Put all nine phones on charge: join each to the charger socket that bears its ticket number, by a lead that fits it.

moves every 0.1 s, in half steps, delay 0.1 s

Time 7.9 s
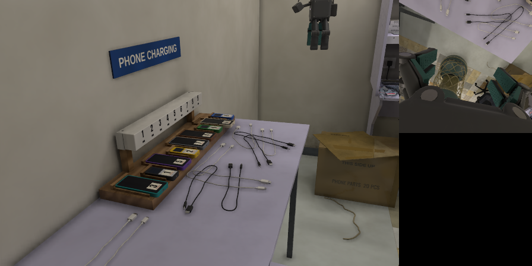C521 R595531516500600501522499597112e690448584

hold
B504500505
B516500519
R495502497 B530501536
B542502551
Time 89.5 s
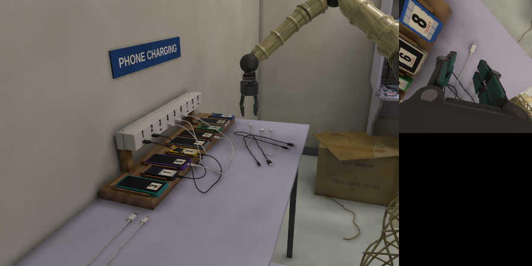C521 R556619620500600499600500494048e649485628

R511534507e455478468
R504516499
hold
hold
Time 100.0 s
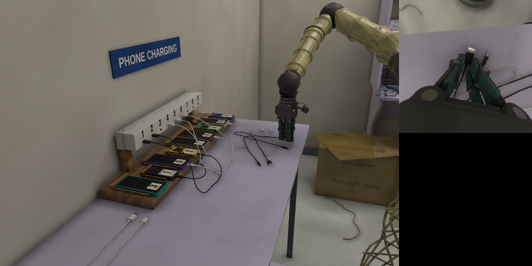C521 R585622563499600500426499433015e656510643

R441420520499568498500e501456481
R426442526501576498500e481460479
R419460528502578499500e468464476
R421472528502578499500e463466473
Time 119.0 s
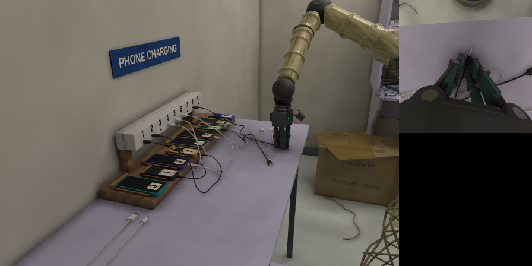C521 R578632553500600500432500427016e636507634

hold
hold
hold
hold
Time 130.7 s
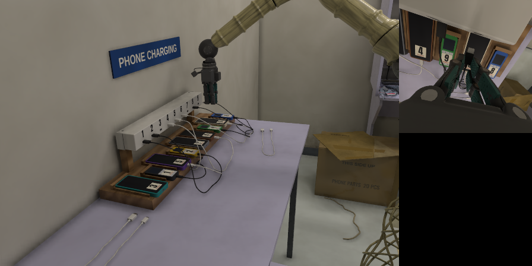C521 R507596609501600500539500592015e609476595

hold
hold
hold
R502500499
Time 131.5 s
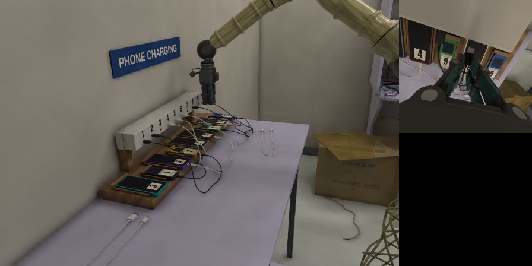C521 R506597609500600500539500592015e607477595

R485508505
R489504505
R491498505
R490496503
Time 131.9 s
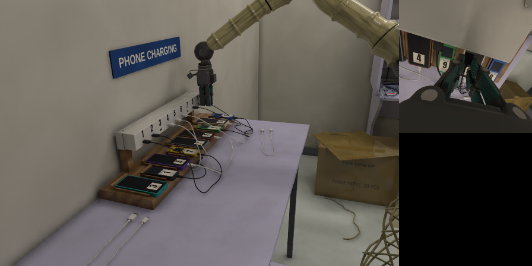C521 R503598611500600500539500592015e605479595

R488498503
R485498505
R483500507
R481500508
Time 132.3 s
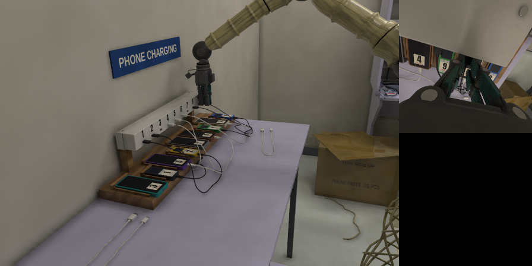C521 R501598611501600500539500592015e603481595

R485500506501502504500
Re502504506
hold
hold
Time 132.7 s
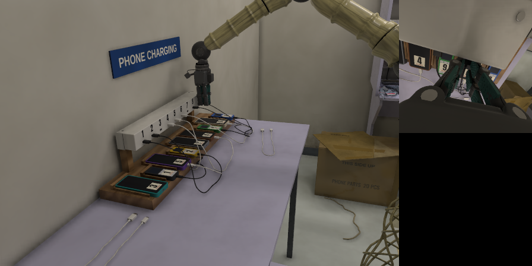C521 R501598611501600499539500592015e603482595

R494500502
R500500500501500504512
hold
R501498498
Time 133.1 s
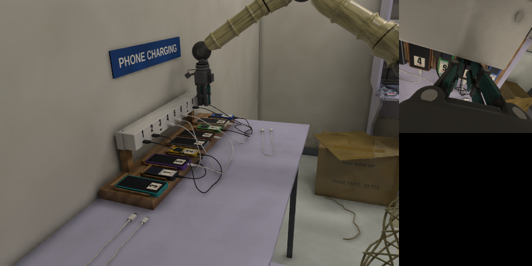C521 R500598612500600500539500592027e604481596

hold
R503492497
R507476496
R517456493500502500521
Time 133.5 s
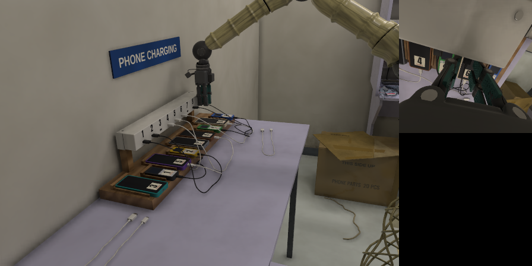C521 R501596611500600500539500592027e606480596

R549454477500514500500
R585466464500528500500
R608492464499544498500e560428478
R614518470499558498500e549436469
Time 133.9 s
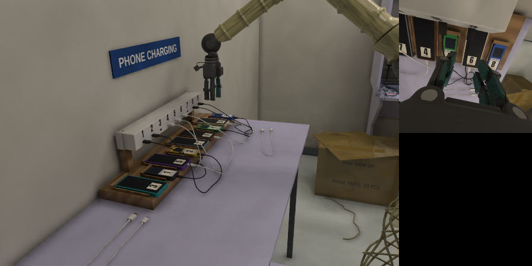C521 R517589605499600500556501583048e617466592

R612544483499570498500e533448463
R608558491499574498500e515460460
R605564496499576498500e502472458
R602564499499576498500e494480458
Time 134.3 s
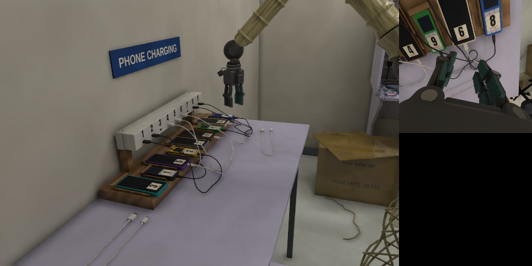C521 R540601603499600500591501542048e621457583

R602566499501572498500e488488466
R600568499501564498500e484496475
R588566501499552498500e480506487
R571562500499538498500e478512496
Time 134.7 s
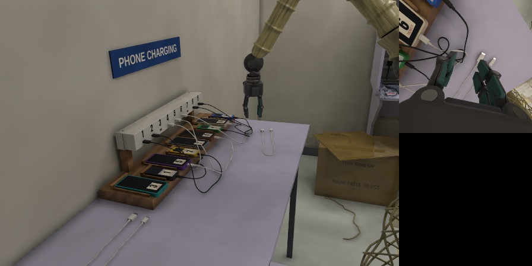C521 R561616603500600500600500494048e618456578

R549548498500520500500
R529532498500508500500
R512514498
R504504499
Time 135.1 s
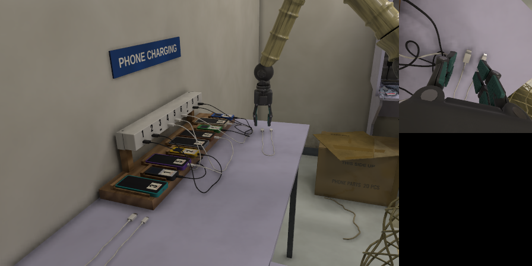C521 R568624602499600500599501484048e616458580

hold
hold
R500510492500498500476
R498522486500496500500
R498530486499496498500
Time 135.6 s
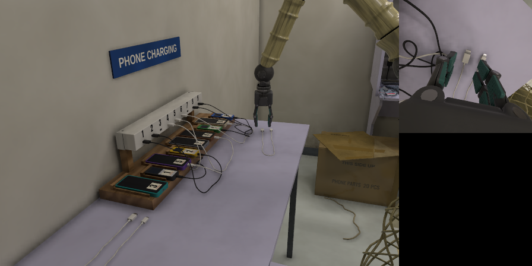C521 R568625601500600500599500486036e614460580

R497532490500496500500
R498526494
R501516498
R501506498
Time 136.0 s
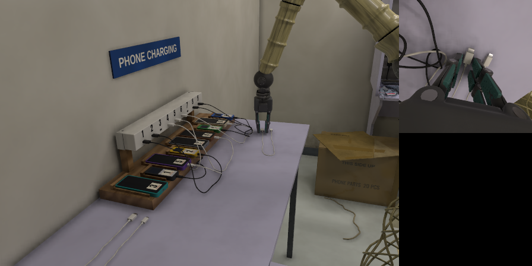C521 R568632600500600500599500488024e610463580

hold
hold
R500500500500500500476
hold
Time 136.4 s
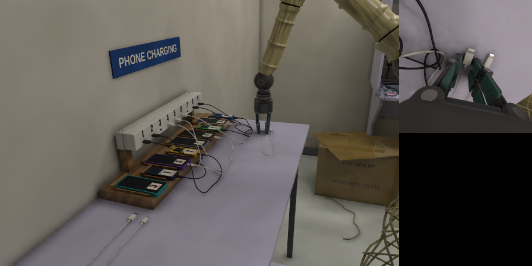C521 R568632600500600500599500488024e610464580

hold
hold
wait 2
R499478498
R497452497500498500500
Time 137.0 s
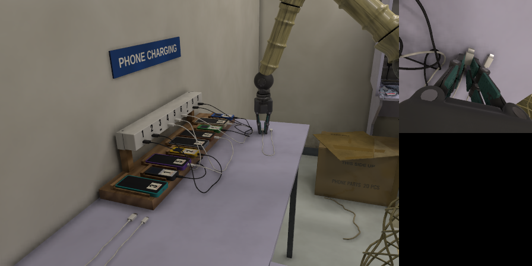C521 R568632600500600500599500488015e611462580

R487426491502488499500
R470412484502474499500e546452478
R443414471499462498500e537464485
R420428463499452498500e518482490
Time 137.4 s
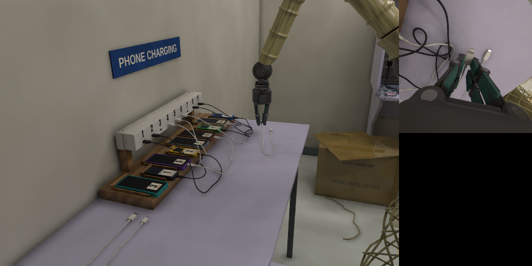C521 R563615597500600501600500501015e619453575

R403446456500444500500
R396458452498438501500
R395460450498436501500
R396462452498436501500
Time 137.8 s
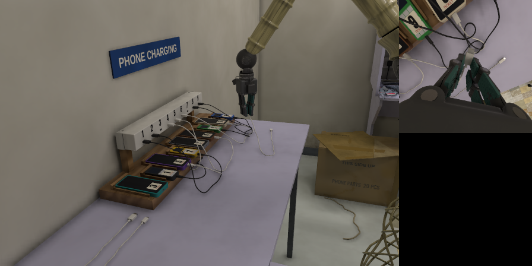C521 R542604588501600500590499543015e617455576

R396462452499436502500
R395466454499440502500e468538518
R388474469501444502500e458548519
R387484486501450502500
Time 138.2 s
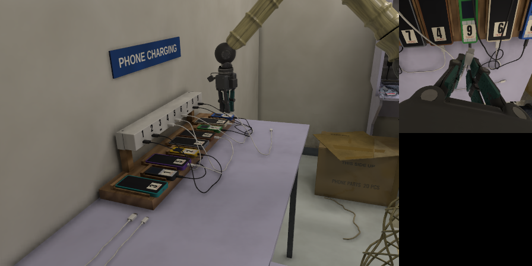C521 R519596578501600500561499579015e609463578

R395498504499464502500
R413508516499476502500
R439508518501488502500
R464506513501496502500
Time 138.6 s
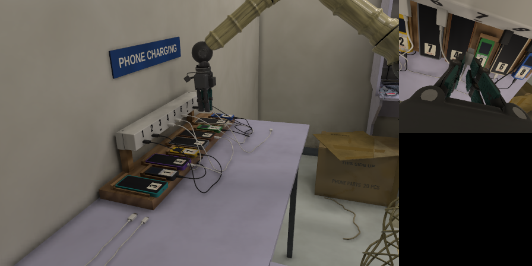C521 R498596580501600500539500592015e598475580

R483502507
hold
hold
R502500499
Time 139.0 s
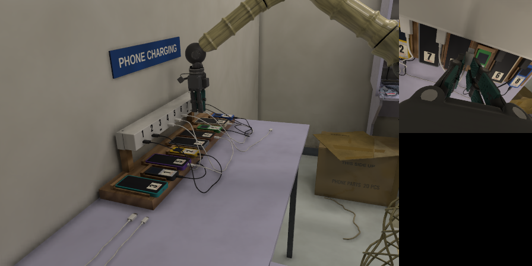C521 R494596581500600500539500592015e597476580

R499500498
R492504502
R487508506
R485508506
R488504503
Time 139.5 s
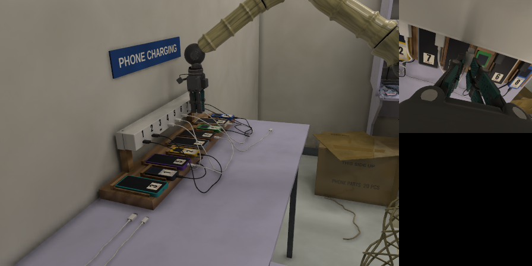C521 R492598582500600500539500592015e595478580

R490500503
R490498501
R488498503
R485498505
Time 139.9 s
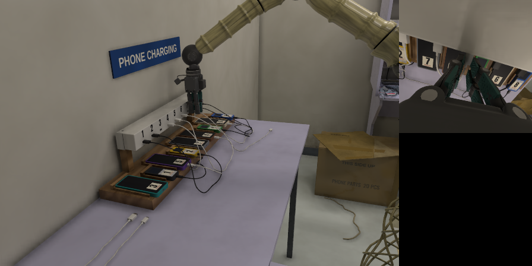C521 R490598583501600500539500592015e594480580

R483498507
R481498508
R481500508
hold
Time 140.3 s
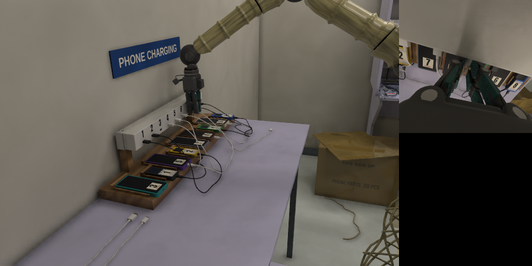C521 R489598584502600500539500592015e592482580

hold
R494500502
R499500498501500504512e508494506
hold
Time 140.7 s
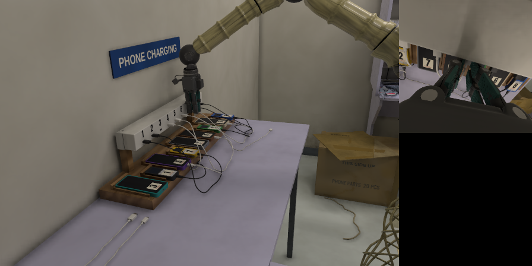C521 R489598584501600500539500592015e593482580

hold
hold
R504492499
R510472497
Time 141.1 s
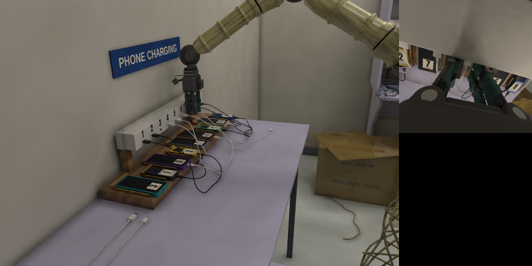C521 R489598583500600500539500592027e593481581

R522454491500504500521
R559452474500516500500
R595468463500532500500
R618494477500548500500e568422484
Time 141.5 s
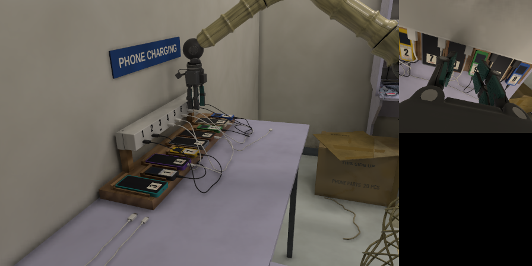C521 R497590580500600500546500589048e603469579

R625518498500562500500e561432482
R623538522499572498500e548446479
R617546536499576498500e534458475
R614548539499580498500e524468474
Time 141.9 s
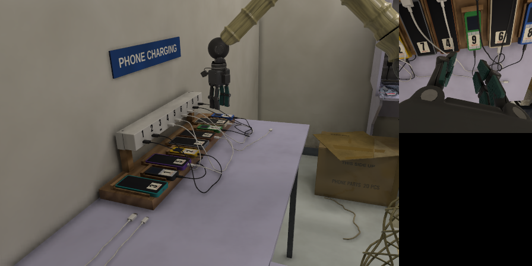C521 R524595581499600500582501557048e614456574

R612548540501580498500e517474474
R613548542501580498500e512482476
R613550544499578498500e506486479
R613550544499572498500e503492491
